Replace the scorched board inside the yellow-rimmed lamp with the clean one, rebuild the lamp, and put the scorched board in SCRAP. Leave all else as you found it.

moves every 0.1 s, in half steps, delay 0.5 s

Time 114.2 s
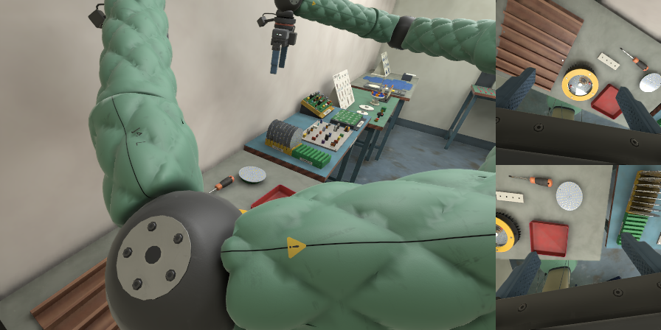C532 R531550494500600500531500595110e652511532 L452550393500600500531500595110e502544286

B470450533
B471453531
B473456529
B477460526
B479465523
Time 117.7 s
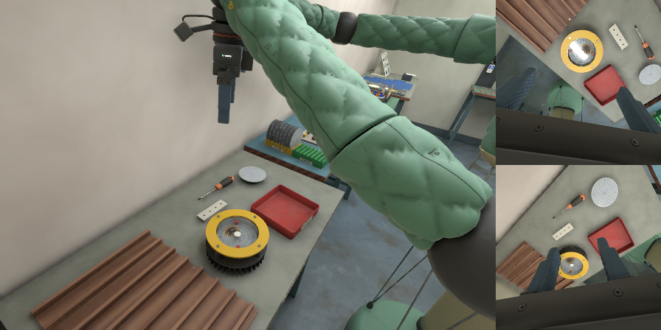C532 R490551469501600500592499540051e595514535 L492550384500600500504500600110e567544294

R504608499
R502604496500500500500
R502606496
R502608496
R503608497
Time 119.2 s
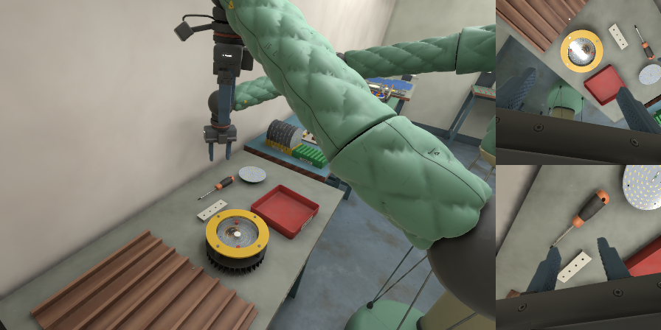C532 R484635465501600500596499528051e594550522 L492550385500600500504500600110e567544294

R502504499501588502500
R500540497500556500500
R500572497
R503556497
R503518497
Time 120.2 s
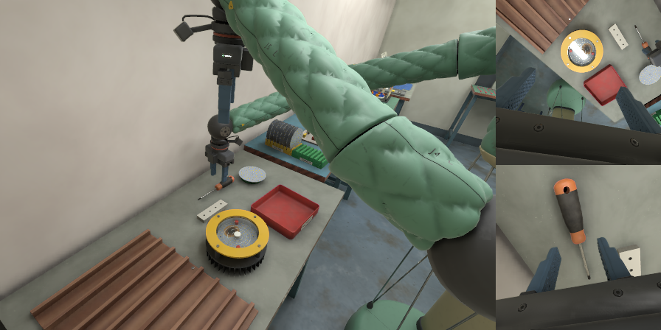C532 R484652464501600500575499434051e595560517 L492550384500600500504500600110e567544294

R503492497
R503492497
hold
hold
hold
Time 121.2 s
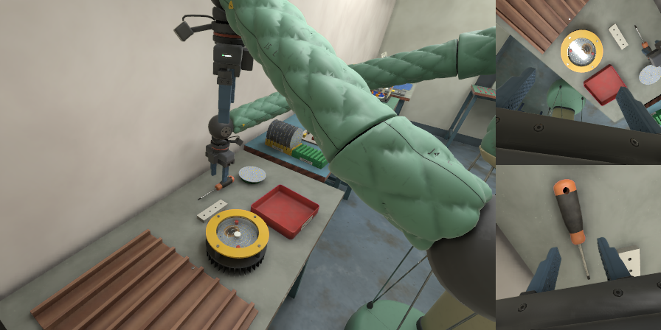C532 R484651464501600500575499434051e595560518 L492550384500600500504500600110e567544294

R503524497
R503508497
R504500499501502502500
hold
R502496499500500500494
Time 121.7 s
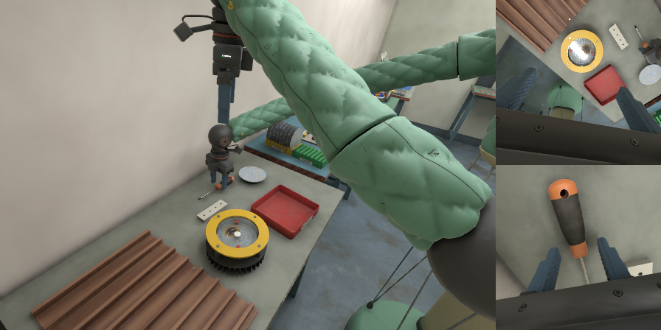C532 R484663465501600500575499434051e595565513 L492550384500600500504500600110e567544294

R502496499
hold
hold
R502496499500500500494
hold
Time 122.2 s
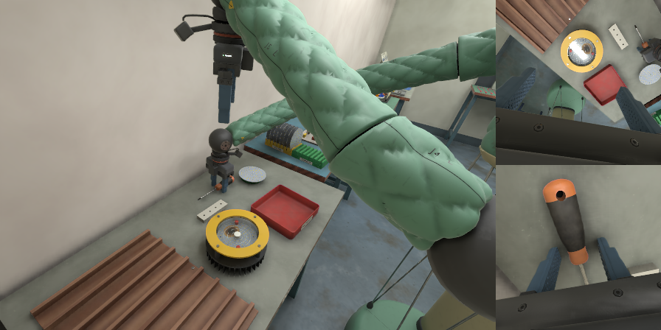C532 R484664465500600500575500433051e595565513 L492550384500600500504500600110e567544294

R503496497500500500494
hold
R502496499501500502494
R502496499
R503496497500500500494
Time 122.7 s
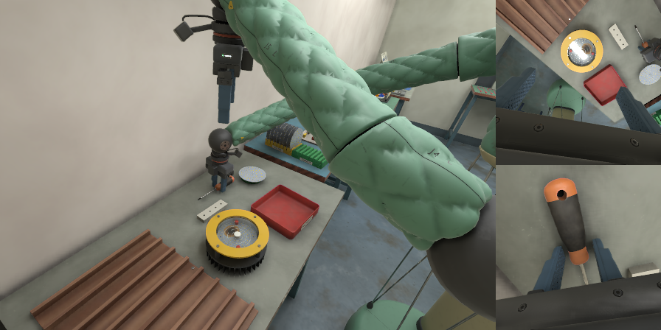C532 R484664465501600500575499434039e595565513 L492550384500600500504500600110e567544294

hold
hold
hold
R502496499500500500494
hold
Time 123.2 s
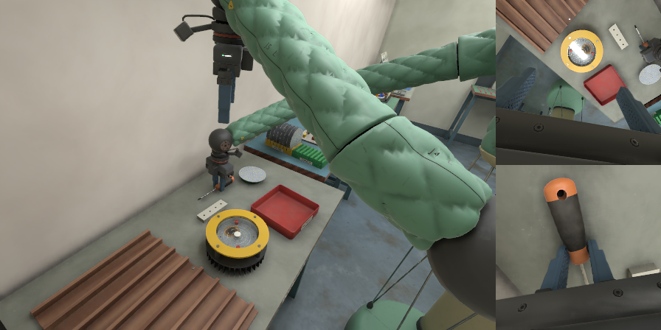C532 R484664465500600500575500434025e595565513 L492550384500600500504500600110e567544294

hold
R502470499
R503440497
R503410497498502501500
R508400491496506498500
R513408481488514494500
R519430466481522492500
R522448464478526492500
R524462463478526492500
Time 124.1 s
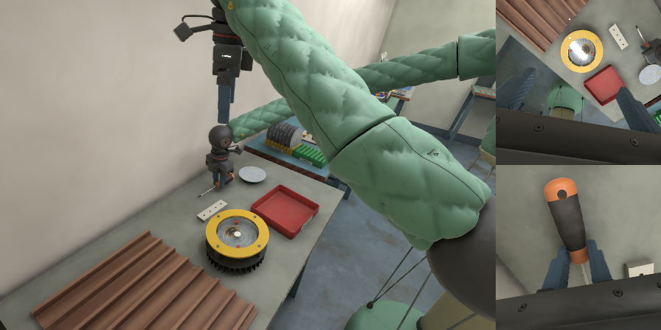C532 R485657465500600500575500434025e596561517 L492550384500600500504500600110e567544294

R523468461475528492500
R524472463475528492500
R524474463475528492500
R524474463478526492500
R523474461478526492500
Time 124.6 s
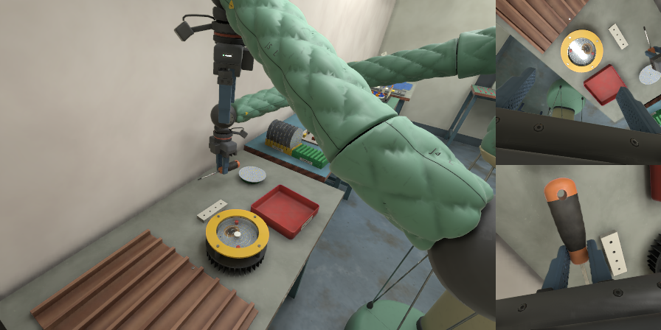C532 R488638459504599486562486423025e599558524 L492550384500600500504500600110e567544294

R521472462477528493500
R522474464475528492500
R522474464475528492500
R519474464478526492500
R519474464478526492500
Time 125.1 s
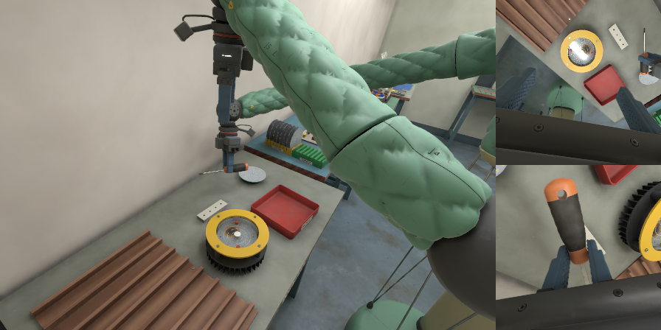C532 R494632449505593464540465415025e604562528 L492550385500600500504500600110e567544294

R521472465477526493500
R521474465477528493500 L504502499503500500490
R521472465475528492500 L509530518516502500500e502502490
R519474466477530488500e513520500 L515562534530504496481e512506470
R511484478482546465500 L517576540537506495500e518534475
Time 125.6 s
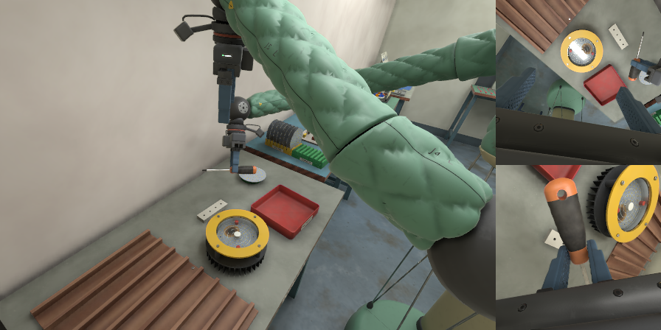C532 R499626440500583445515446418025e611567532 L492550385500600500504500600110e567544294

R504492489488566440500 L518580545540506496490e526568494
R502496496489574426500 L517578546542506497500
R502496499490576424500 L517578546540504496490
R503496500490578424500 L519576546539504497500
R503496500488578425500 L521574545539506497491
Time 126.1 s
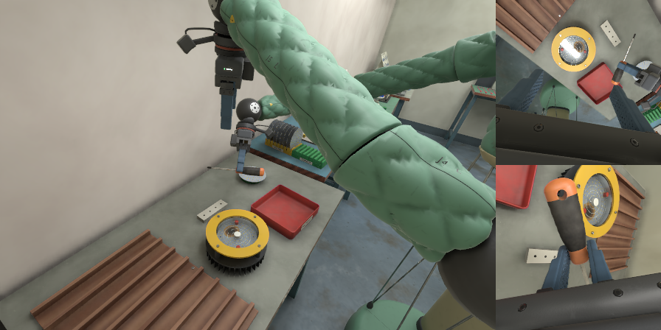C532 R504620432491571430488430430025e618571535 L494559389502599513505487599091e570548288

R502496499490578424500 L521578548539506497500
R503496497489570429500 L519578549537504498500
R503496497493546454500 L517582559527502499500
L515576560514502499500
L511550542
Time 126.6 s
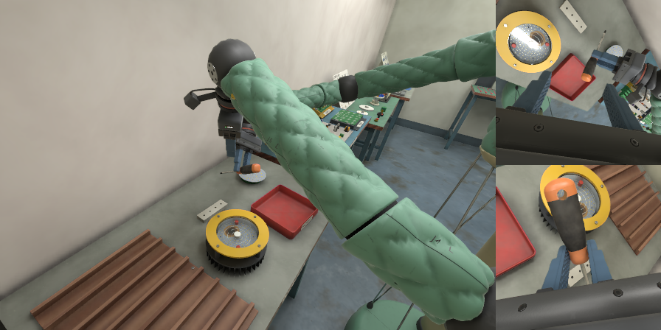C532 R504620432490571430412461473025e618568537 L498580402506588547509453588062e580570288

R502496499500500500500 L505516516501500502497
L500496497501500502497
L503494495500500500500
L503496495
R502496499
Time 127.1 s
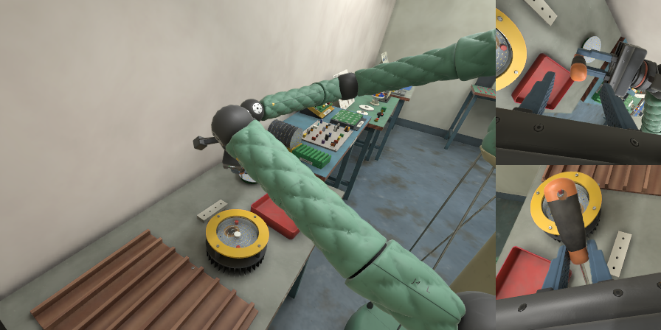C532 R504620431490571430401500514025e617567537 L502601417510575566510434574062e588586296

hold
hold
hold
hold
hold
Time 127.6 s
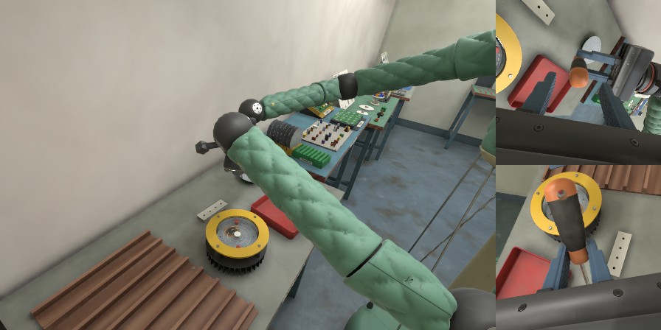C532 R504620431490571430401500514025e617567537 L502602417510575566511433574059e588586296

hold
L503494495
L503492495e492492506
L505494496
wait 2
L503500503
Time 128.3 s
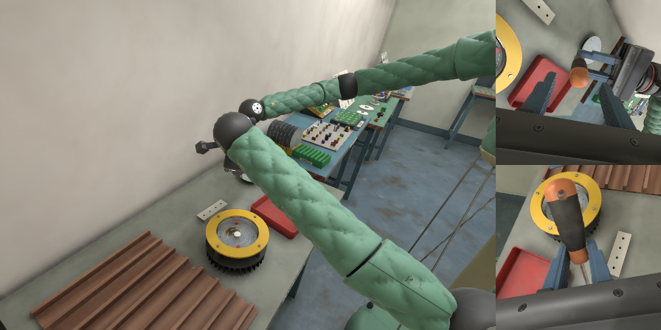C532 R504620431490571430401500514025e617567537 L502601417510575566511434574059e588586296

L505524525
L507550546
L508560555
L510552551
L509536534
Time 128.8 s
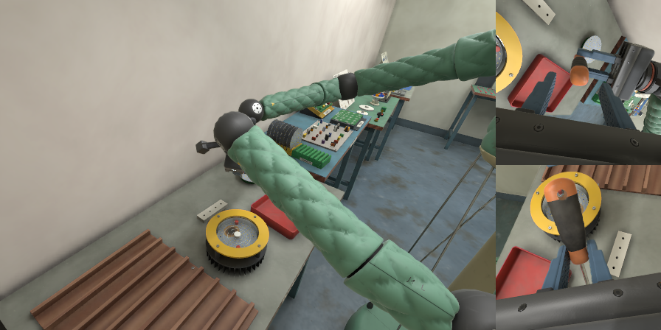C532 R504620431490571430401500514025e617567537 L502601418510575566511434574059e587586296

L506524521
hold
hold
hold
L502496499500498500460
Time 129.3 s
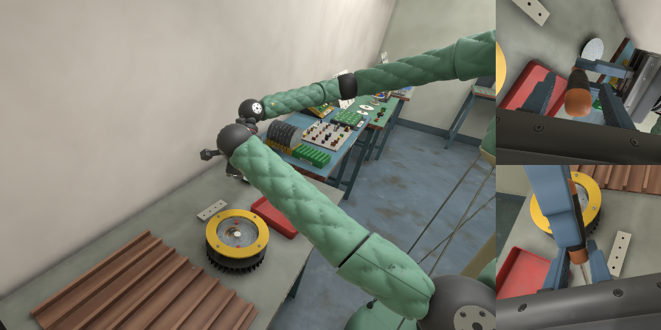C532 R504620432490571430401500514025e617567537 L503614429510575566511434574059e588590304

L503496500500498500460
L503496500500500500460
L503496497501500502469
hold
hold
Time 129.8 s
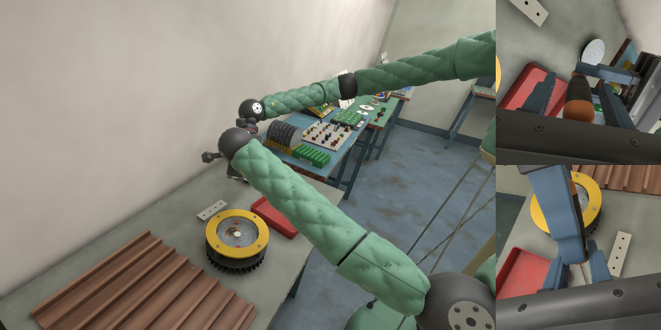C532 R504620431490571430401500514025e617567537 L504616431510575566510434574059e589591306

hold
hold
R502496499500500500525
hold
hold
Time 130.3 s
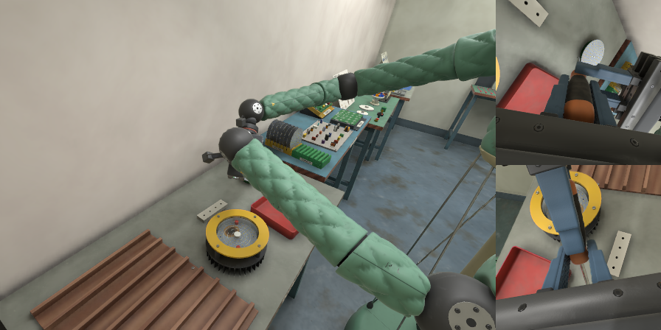C532 R504620431490571430401500514025e617567537 L504616431509575566510433574027e589591306

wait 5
R506472523
R511446548
R512432562
R514434558 L505494496498502501500
R513436557 L507490484488510504500
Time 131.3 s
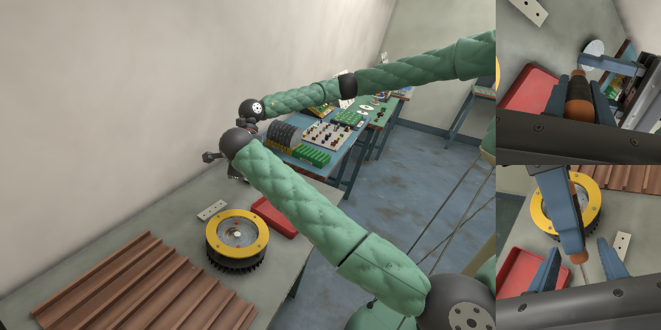C532 R504620432490571430401500514050e617567537 L504616431509575566510433574027e589591306

R508438555 L510484468479518509500
R506462533 L513480461474522513500
R503484507 L516482459474522513500
L517480461473524511500
L518482462473524511500
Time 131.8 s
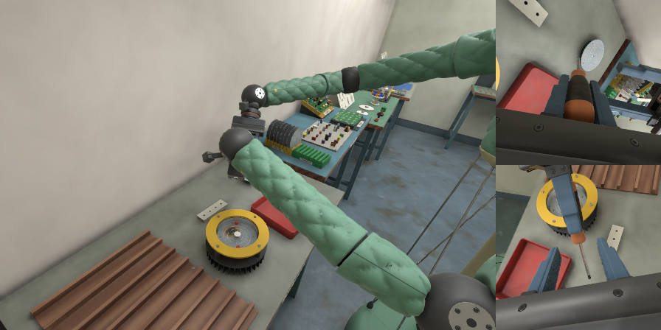C532 R506607445490571430401500514050e623559547 L504616430509576565512434575027e588590305

L519482464473524511500
R503496500 L521484465474522513500e475458497
L524486465476522512500e476460496
L525488464474524513500
L527490463473524511500
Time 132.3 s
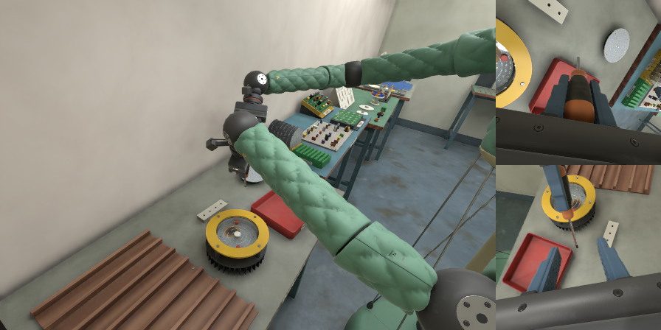C532 R506601450490571430401500514050e624556549 L507612421511589544534455583027e582580300

L526490466473522511500
L526490466475522510500
L525492467476528512500
L516496479486550509500
L508498491495576504500
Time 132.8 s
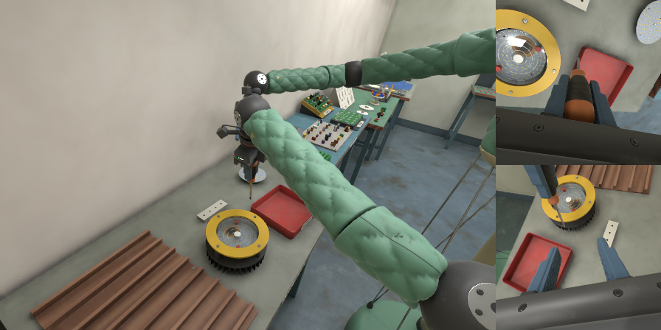C532 R506601451490571430401500514050e624556549 L513609412507598519555480581027e578570295

L503500497500588500500
L502500499500590500500e484468505
L503502497500590500500
L502500499500592500500
L503500497500590500500
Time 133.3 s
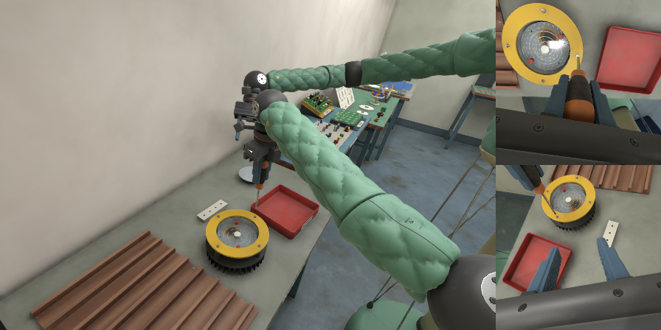C532 R506601451490571430401500514050e624556549 L518609406500600500580500560027e575563292

L503500497500590500500
L502500496500594500500
L503500497500588500500e489476509
L500496497503554500500
hold
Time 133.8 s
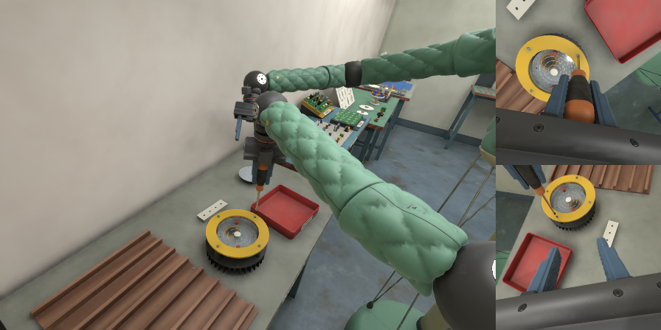C532 R506601451490571430401500514050e624556549 L518610406500600500599500489027e572557291

L503498497500504500500
hold
hold
hold
hold
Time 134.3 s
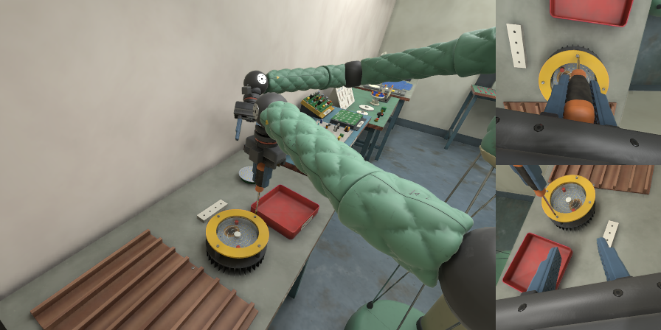C532 R506601451490571430401500514050e624556549 L518610406500600500567500426027e570551290

L502496499500508500500
L500496500500518500500
L500496500500524500500
L502498499500522500500
L503506497500514500500
L502512496
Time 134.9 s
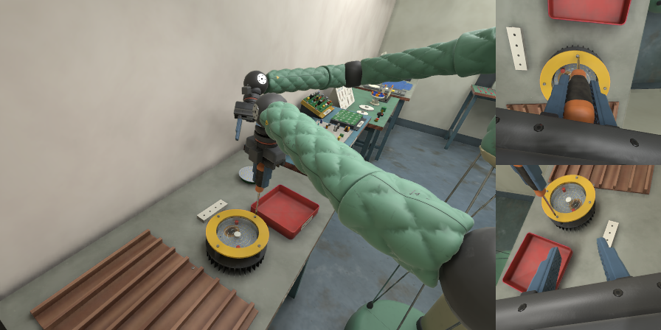C532 R506601451490571430401500514050e624556549 L518611406500600500566500425027e570551290

L502514496500498500500
L502510499501490502500
L503506497500478500500
L503506497500464500500
L503506497502432499500
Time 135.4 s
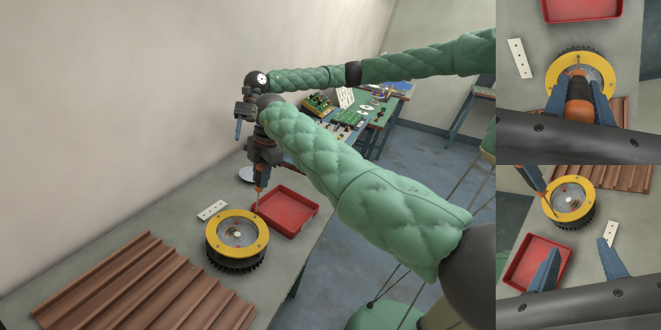C532 R506601451490571430401500514050e624556549 L518612406500600499552499415027e570550290

L505506496500402500500e509532514
L505506496500386500500
L506506498500384500500
R503496497 L506506498500384500500
L506506498503384500500e515544519
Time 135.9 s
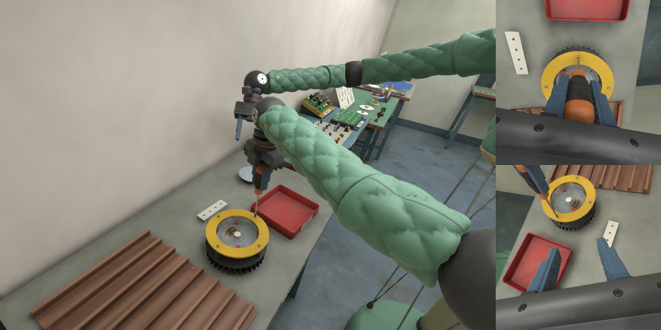C532 R506601451490571430401500514050e624556549 L517613406500600499568500427027e571553291

L506506498503382500500
L506506498502382499500
L504506499502384499500e516544526
L504506499502382499500
L504506499502386499500
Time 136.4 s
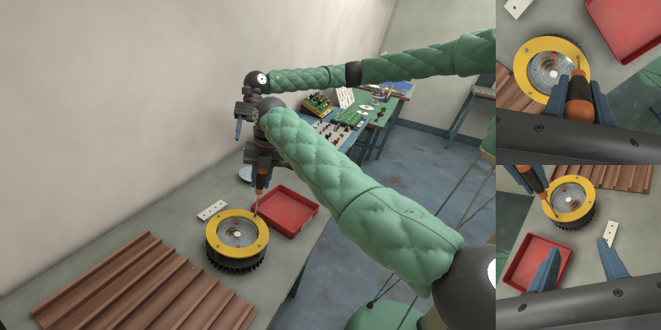C532 R506601451490571430401500514050e624557549 L518613406500600499598500519027e574562292

L504506499502384499500
L504506499502384499500e521548535
L504506499502390499500
L503506497502428499500
hold
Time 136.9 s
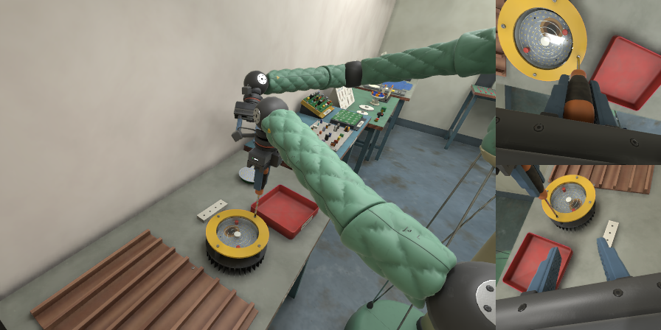C532 R506601451490571430401500514050e624557549 L518613406499600500543500590027e578571294

L503506497502494499500
hold
hold
L503504497499480498500
L502504499499462498500
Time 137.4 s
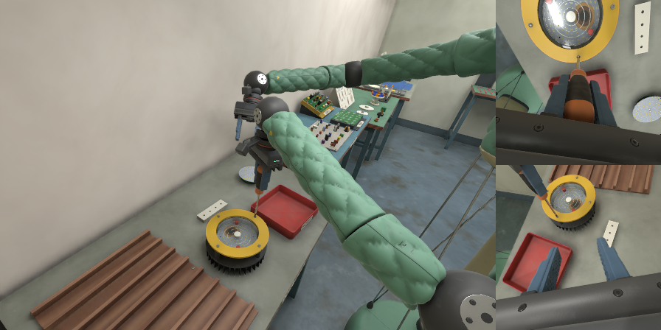C532 R507601451490571430401500514050e624557549 L518613406499600500453500588027e583582299

L502502499502452499500e508516522
L502502496502448499500e498498510
L502500496501432502500e495496507
L502500496500416500500e493494508
L503500497500404500500e497500513
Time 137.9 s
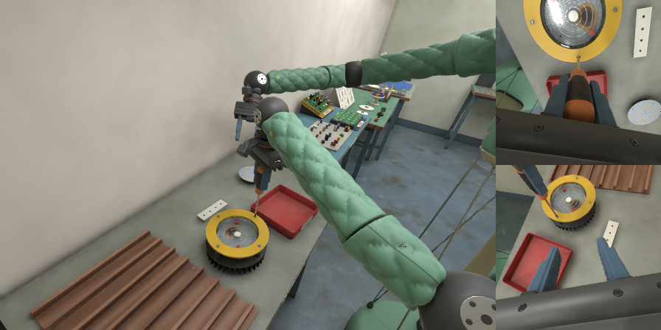C532 R506601451490571430401500514050e624557549 L518613406499600500445500583027e584583301

L503500497500404500500
L503500497498404501500e515530534
L503500497500412500500
L502492496500444500500
L503484497500492500500
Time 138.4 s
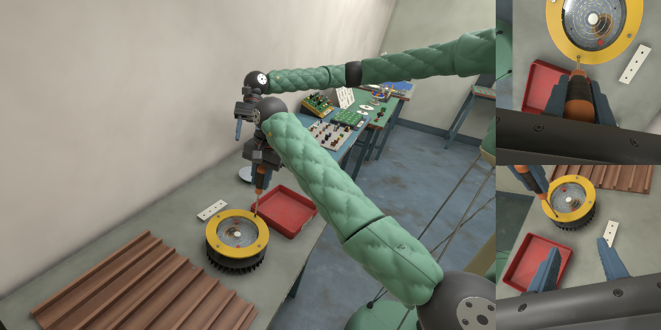C532 R506601451490571430401500514050e624556549 L518613406500600501408500538027e584583301

L503484497499544498500e477468498
L503490497500586500500e467452485
L500492497502604499500e466448481
L504496499502610499500e470454486
L503496497500610500500
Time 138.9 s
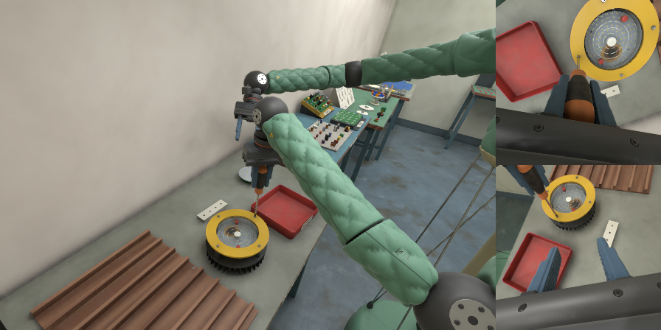C532 R506601451490571430401500514050e624556549 L518612406499600500404500473027e588589305

L504496499500608500500
L503494497500610500500e475454492
L502496496502608499500
L502496496502610499500
L503498497500610500500e477458498
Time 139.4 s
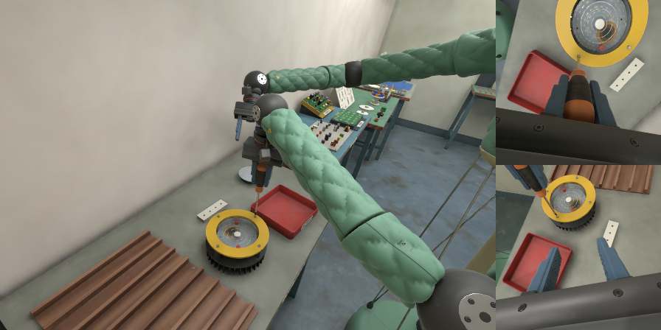C532 R506601451490571430401500514050e624557549 L518611406500600500413500550027e581578298

L502494496500610500500
L502494496500610500500
L503496497500608500500
L502496499500610500500
L502496496500610500500e482464507
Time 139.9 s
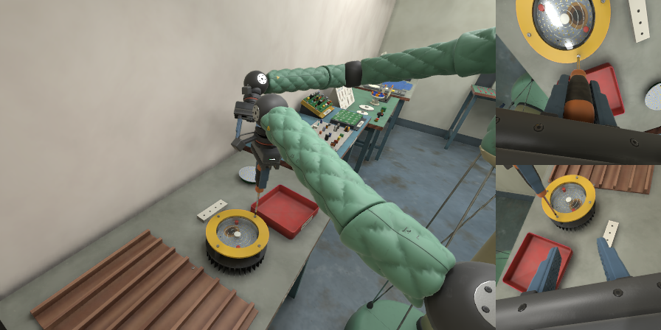C532 R506601451490571430401500514050e624556549 L518611406500600500494500600027e576567293

L500496497500608500500
L502496496500610500500
L502496499500608500500
L502496499500608500500
L500496497500604500500
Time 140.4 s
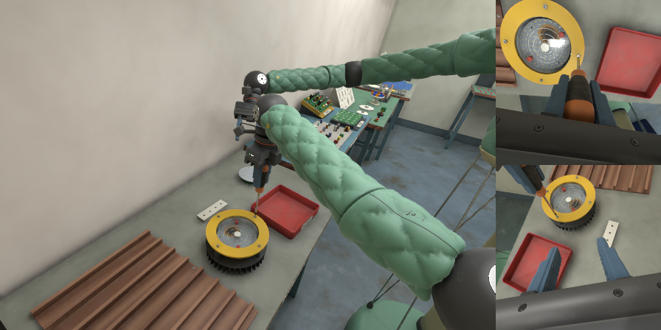C532 R506601451490571430401500514050e624556549 L518611406500600500581500559027e572557291

L500496497502608499500
L502496499500608500500
L502496499500608500500
L504496499500606500500
L502494499500570500500
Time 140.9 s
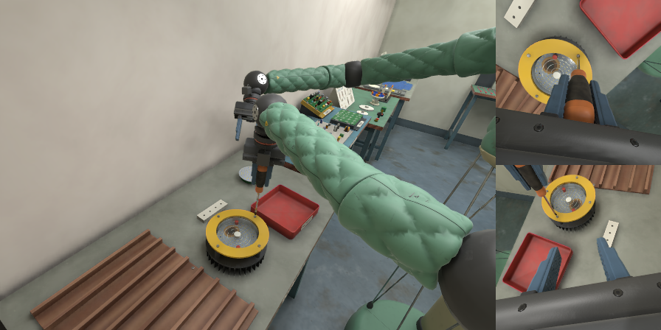C532 R506601451490571430401500514050e624556549 L518611405500600500594500466027e570550290

hold
L503498497
hold
hold
hold
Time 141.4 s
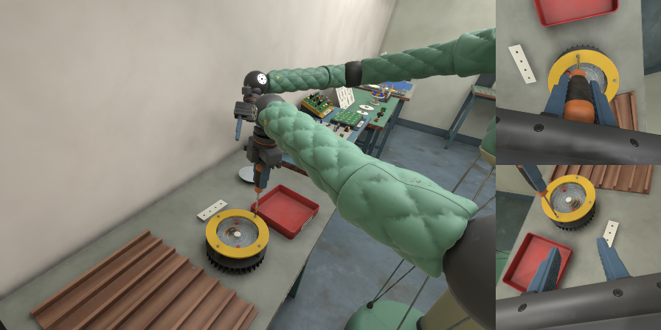C532 R506601451490571430401500514050e625556549 L517611406500600500528500404027e568544289

L502500499500502500500
L501504502
L501508502500496500500
L502508499501490502500
L502504496501478502500
L502498496501464502500
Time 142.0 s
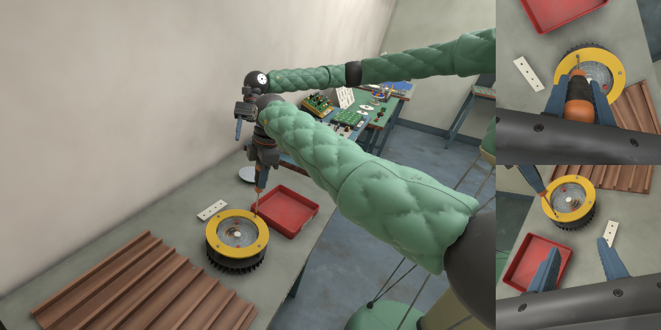C532 R506601451490571430401500514050e625556549 L517611406500600499523499403027e568545290

L503498497500436500500
L503498497500410500500
L503498497500398500500e507528512
L503498495501394502500
L503498495500394500500
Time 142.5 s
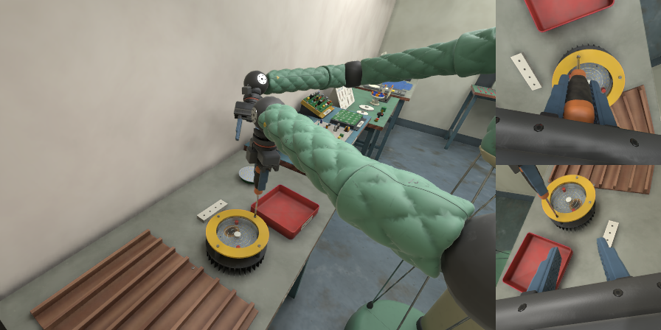C532 R507601451490571430401500514050e624556549 L517613406500600500538500407027e569547290

L505498496500392500500
L505498496500392500500e508532519
L505498496500396500500
L503498497502394499500
L503498497499394498500
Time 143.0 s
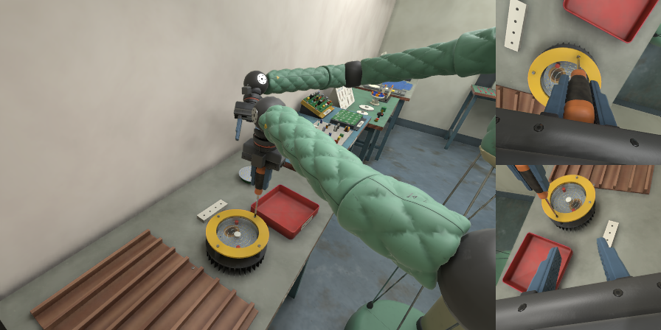C532 R506601451490571430401500514050e625556549 L518613406500600500596500470027e571554290

L503498497499396498500e509534524
L504500499500394500500
L504498499500394500500
L504498499500394500500e513536528
L502498499500394500500
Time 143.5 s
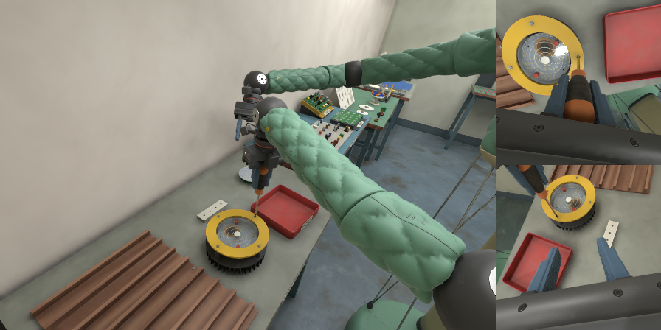C532 R506601451490571430401500514050e624556549 L518613405500600500579500562027e575563291

L502498499500394500500
L502498499500394500500
L502498499500394500500e515538534
L502498499500396500500
L500498497500394500500
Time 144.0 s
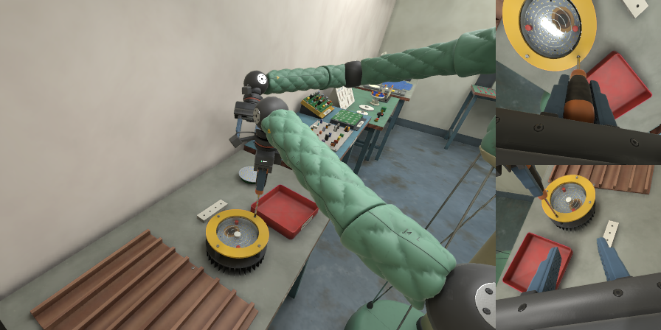C532 R506601451490571430401500514050e624556549 L518613406499600500494500600027e579572295

L502498499500396500500e520540540
L500498497500394500500
L500498497500394500500
L503498497500400500500e521536545
L503490497500440500500
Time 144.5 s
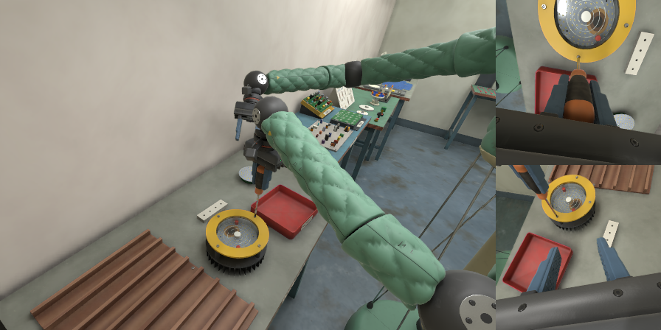C532 R506601451490571430401500514050e624556549 L518613406500600500415500553027e585584301

L503482497500490500500
L503480497500546500500
L503488497500586500500
L502494499500604500500e464448478
L504496499500608500500
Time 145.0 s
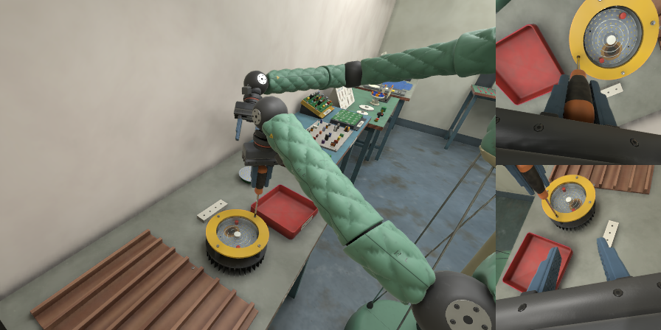C532 R506601451490571430401500514050e624556549 L518613406500600500404500473027e591593308

L503496497500608500500
L504496499502610499500e469450484
L503496497502610499500
L503494497502610499500
L502496496500610500500
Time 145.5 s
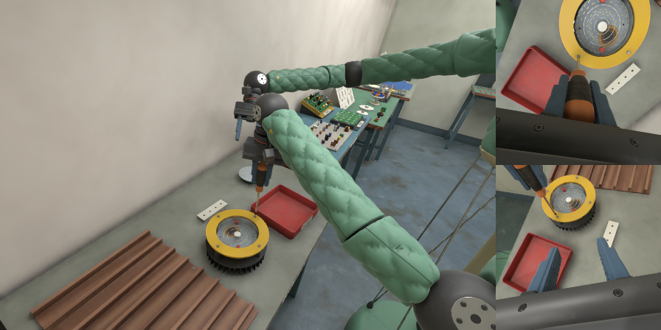C532 R506601451490571430401500514050e624556549 L518611406500600500409500541027e585584302

L502496496500608500500e478456495
L503496497500610500500
L503494497500610500500
L502496496500608500500
L499496496500608500500e480460501
